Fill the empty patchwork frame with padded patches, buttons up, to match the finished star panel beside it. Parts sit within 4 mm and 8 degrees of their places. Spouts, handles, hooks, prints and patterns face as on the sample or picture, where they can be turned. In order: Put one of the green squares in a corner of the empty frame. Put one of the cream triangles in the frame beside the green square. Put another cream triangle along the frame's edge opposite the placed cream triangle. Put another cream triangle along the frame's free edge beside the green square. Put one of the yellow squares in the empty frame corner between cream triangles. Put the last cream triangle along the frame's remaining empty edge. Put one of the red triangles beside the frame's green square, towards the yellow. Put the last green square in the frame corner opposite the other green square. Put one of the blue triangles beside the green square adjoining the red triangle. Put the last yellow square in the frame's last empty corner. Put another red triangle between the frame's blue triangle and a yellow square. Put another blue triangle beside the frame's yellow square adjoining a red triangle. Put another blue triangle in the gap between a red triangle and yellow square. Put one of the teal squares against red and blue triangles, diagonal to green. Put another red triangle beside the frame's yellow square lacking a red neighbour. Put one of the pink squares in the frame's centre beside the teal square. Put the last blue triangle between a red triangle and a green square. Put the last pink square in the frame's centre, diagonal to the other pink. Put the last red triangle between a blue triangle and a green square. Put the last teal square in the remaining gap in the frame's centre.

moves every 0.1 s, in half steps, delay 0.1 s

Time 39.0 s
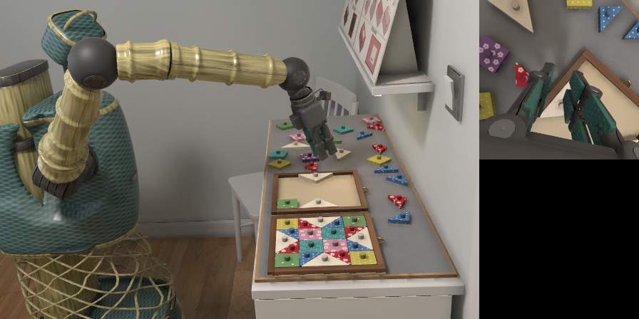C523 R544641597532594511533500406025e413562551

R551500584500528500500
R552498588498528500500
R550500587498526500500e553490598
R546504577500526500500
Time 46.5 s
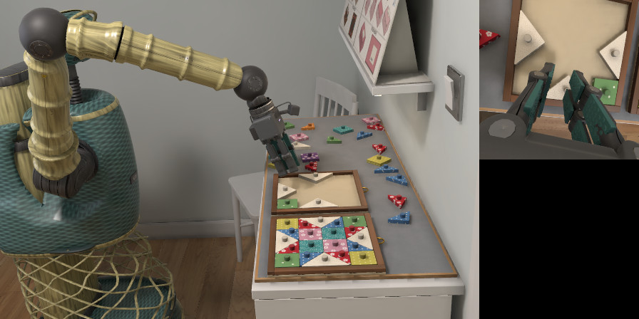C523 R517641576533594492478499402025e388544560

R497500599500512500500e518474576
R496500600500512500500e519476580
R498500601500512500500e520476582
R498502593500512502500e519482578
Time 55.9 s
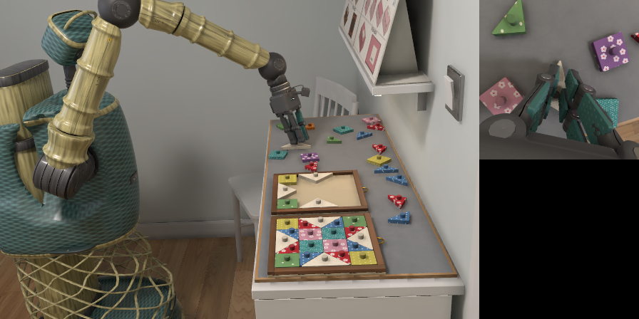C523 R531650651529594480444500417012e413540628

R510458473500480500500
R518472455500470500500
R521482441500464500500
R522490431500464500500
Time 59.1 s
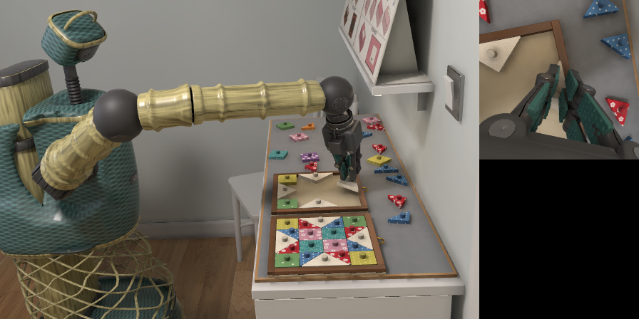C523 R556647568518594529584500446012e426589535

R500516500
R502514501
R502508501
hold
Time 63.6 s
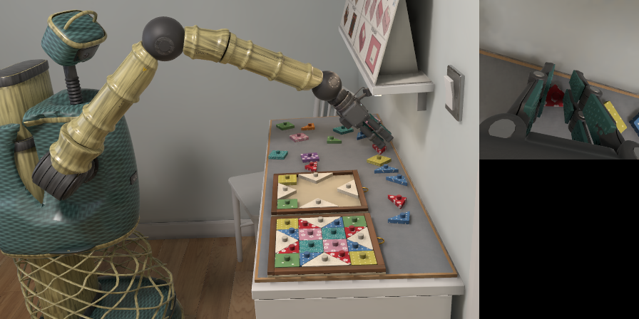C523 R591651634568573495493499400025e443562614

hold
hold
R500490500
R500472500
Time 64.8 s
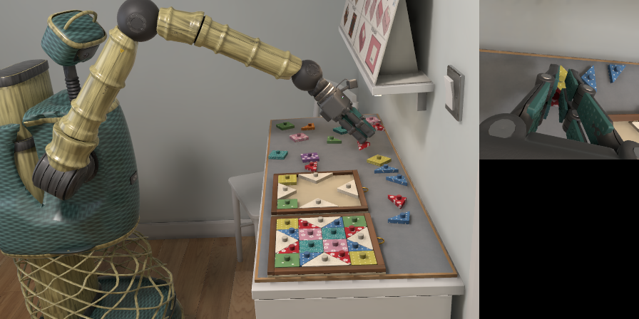C523 R573640614565573478468500405011e428549619

R420500419499532502500
R420500417499532502500
R420502419500530502500e463480527
R421502420500530502500e466482523
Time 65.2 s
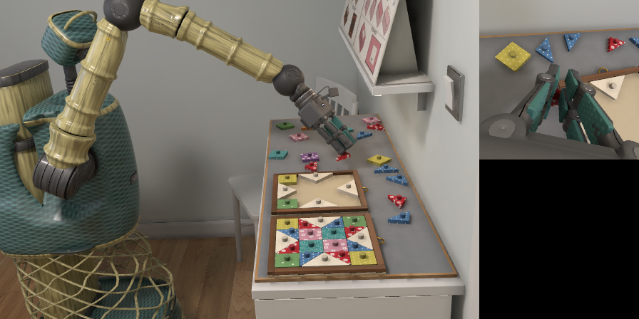C523 R556640596558573464447500415011e417542629

R420502419499530502500e471486526
R421500420498530500500e474488527
R421500420498530500500
R420500419499530502500
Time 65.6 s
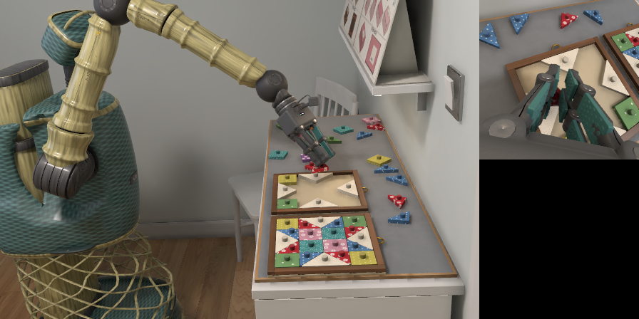C523 R539640579549573452430500428011e410539633

R423504422500530502500
R432508430500530500500
R445514443498528500500
R462520462499522502500
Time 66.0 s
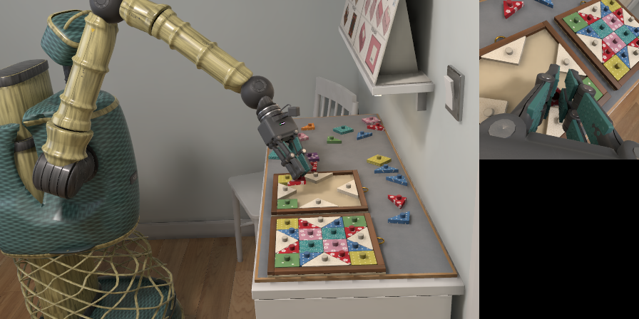C523 R523641562538573443416501445011e407537637

R478518479499514502500
hold
R498502500
Re499498494
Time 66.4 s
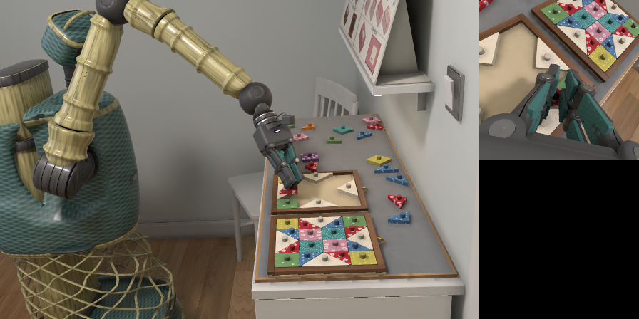C523 R519643558532573439412499452011e409539641

hold
hold
hold
R500506500500498500500
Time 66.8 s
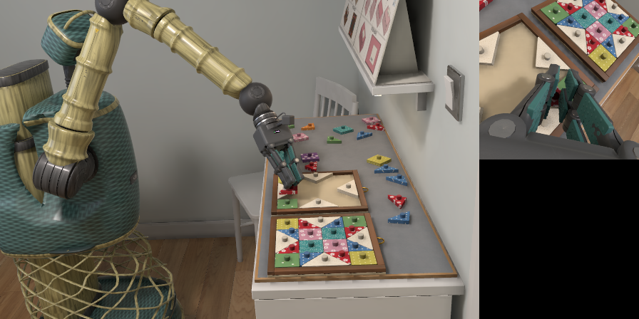C523 R519644558532573439412499452011e409539640

R500514500500496500500
R500520500
R500520500
R498516499
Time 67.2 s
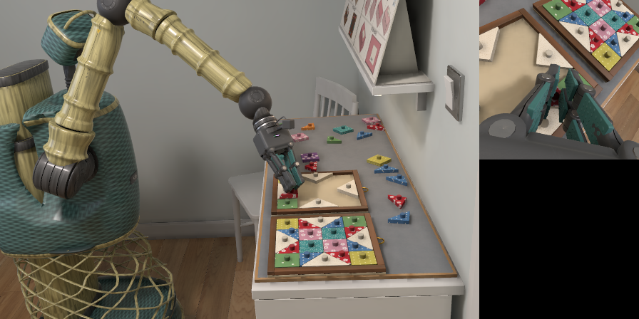C523 R519647558533573440413499451011e410540641

R496512499
R496506499
hold
hold
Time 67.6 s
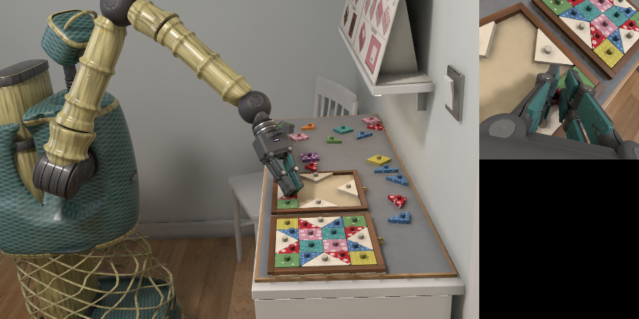C523 R518649558534573440413499451011e412541642

R500500500500500500513
hold
hold
hold
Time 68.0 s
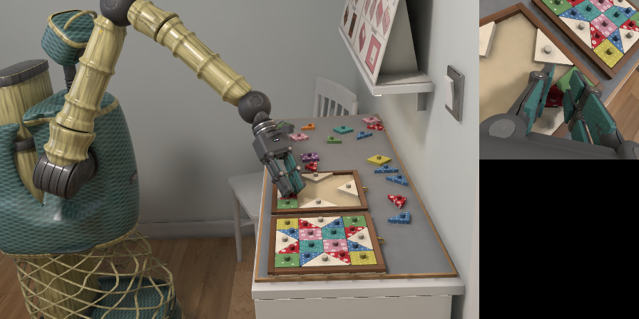C523 R518649558533573440413499451024e412541642

R500498500
R500482500
R501464504
R500456518502502500500
R501460539504502501500
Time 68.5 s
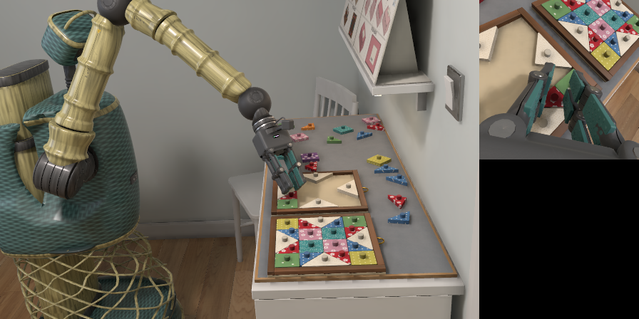C523 R519645558534573440413500451025e409539641

R504472565507504502500e470488503
R504488585507504504500e480494517
R506498599507504504500e486498526
R505500606507506504500e484494504
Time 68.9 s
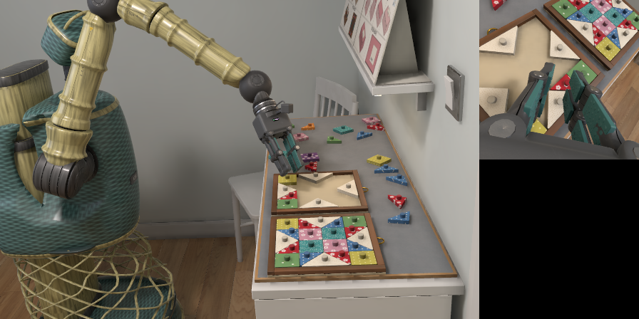C523 R519639571531576442412500453025e403537643

R505500606507506504500e484490477
R505500604509504504500e490490466
R505500606509504504500e495492470
R506500608507504504500e503496468
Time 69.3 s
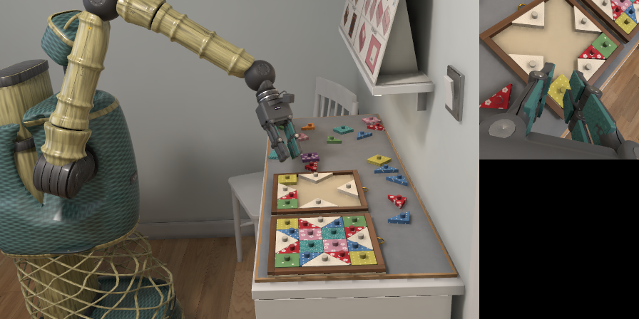C523 R520639594526579445410500457025e400535641

R507500605509504502500e509500479
R505502606509504504500e513502478
R504502608509504504500e519506485
R507502603509506504500e524508482
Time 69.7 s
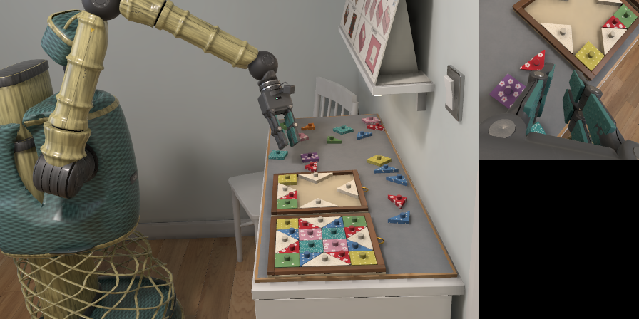C523 R521639617523583449409500459025e402535637

R507502603509506502500e528510487
R505502606509504502500e533514484
R505502606507504504500e535516491
R505500606509504504500e543520490
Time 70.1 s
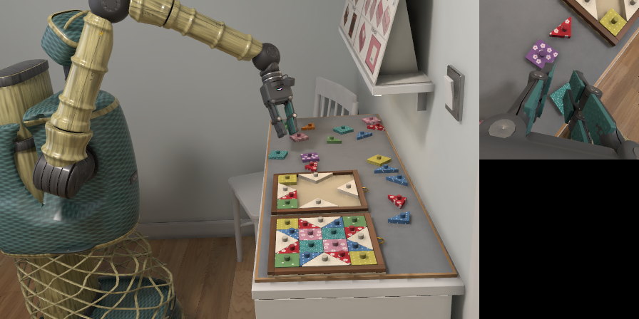C523 R521640640519586453407500463025e407537635

R505502606509504504500e538520503
R505502604509504502500e541524507
R506502608509506502500e545528508
R505502606509506502500e539528524
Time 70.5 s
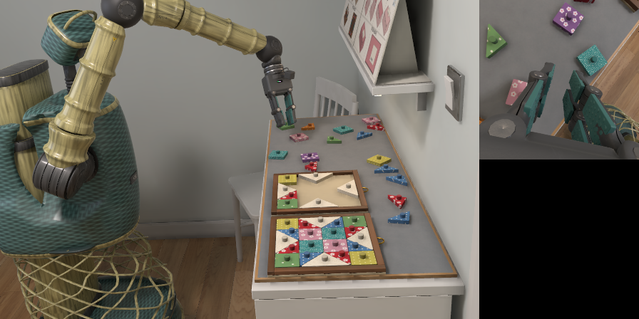C523 R522640663515589457406500466025e415542636

R505502604509504502500e541530523
R504502602509504502500e547532515
R506506593509504504500e539530525
R505510581509504502500e530528532
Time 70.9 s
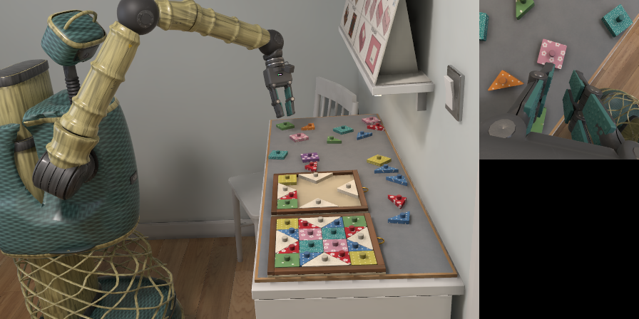C523 R523640687512592462405500470025e424548640

R501514562506504501500e530526513
R501516539504502501500e533524492
R501512514e524514488
R501504504
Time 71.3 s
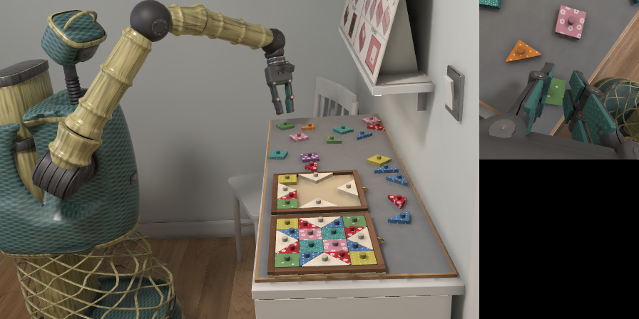C523 R524643700510593466404500472025e431554644

R499498502502500500500
hold
R500504500
R502526500
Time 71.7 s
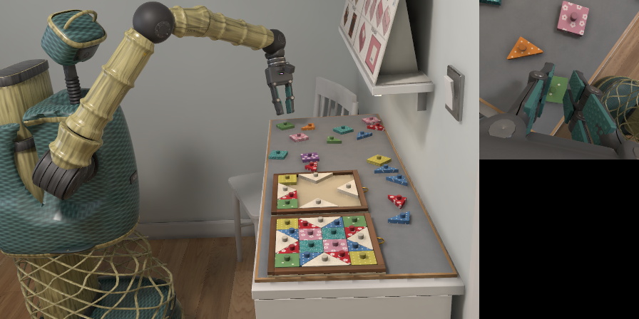C523 R524643701510594467404500472025e432555643

R504546499
R502544500
R500526500
R498510500
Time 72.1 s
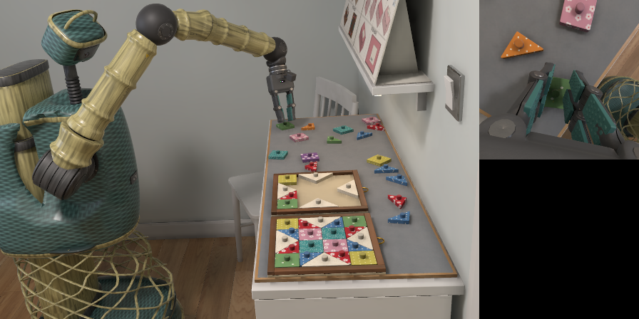C523 R524651701510594467404500472025e434556644

hold
hold
hold
R500498500500500500475
hold
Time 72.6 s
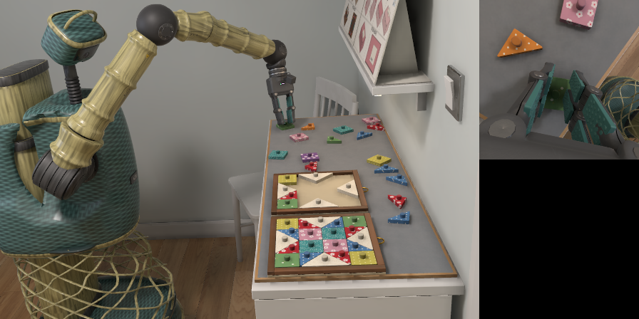C523 R524652701510594467404500472025e434557645

hold
R500500500
hold
hold
R500490500e502502491
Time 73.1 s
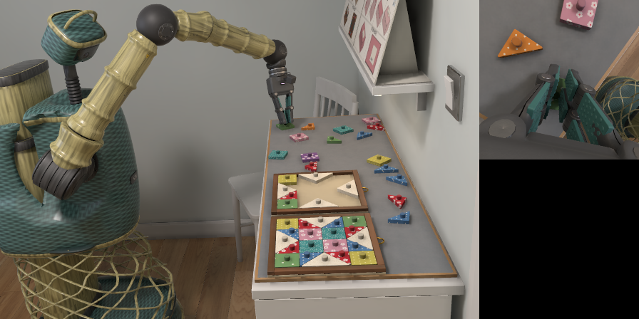C523 R524652701510594467404500472012e434557645

R500472500
R502460493500494500500
R506456484500484500500
R511464469500474500500
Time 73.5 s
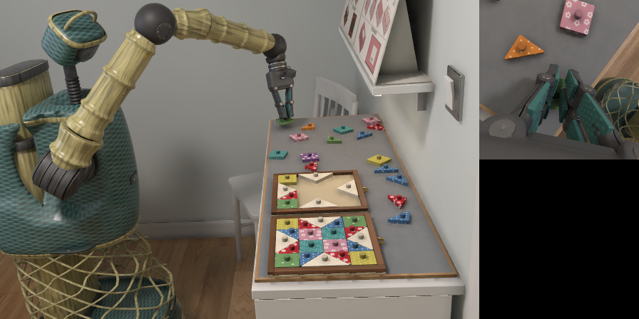C523 R525646700511594467405500469012e433556643

R516474455500468500500e495486439
R520484446500462500500
R520494439500462500500
R520498439500462500500
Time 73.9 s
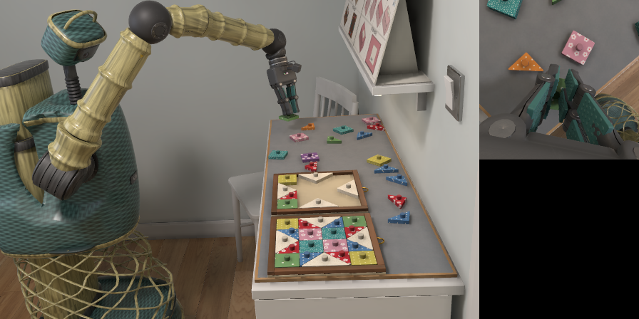C523 R529641690519594471416500446012e432553631

R520498439500460500500e501500419
R520500439500460500500e502504415
R518500440500462500500e500506418
R519500442500462500500e499510418
